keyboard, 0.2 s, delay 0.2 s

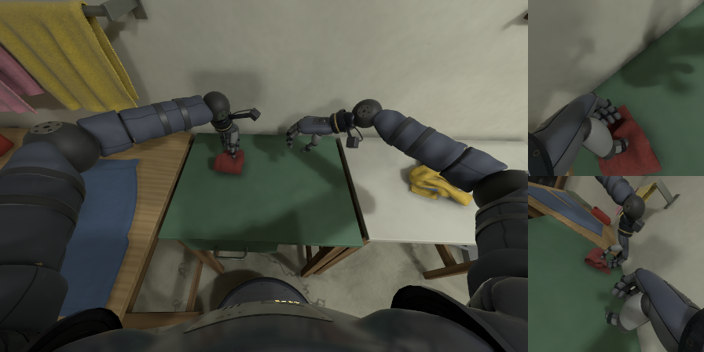R 114 452 452, -30 95 9, -91 -31 27, 31, tips 15 24 124, 21 70 125, 4 70 125, -12 70 122, -28 72 110. L -110 504 481, -1 96 -29, -3 -29 -96, 37, tips 16 -17 124, 21 -69 125, 4 -69 125, -13 -70 122, -28 -72 109. Base. Head -3 54. Camera 1343, 0 81 59, 100 0 0

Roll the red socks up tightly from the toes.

L> r9 i1 z4 thumb 0 -3 0
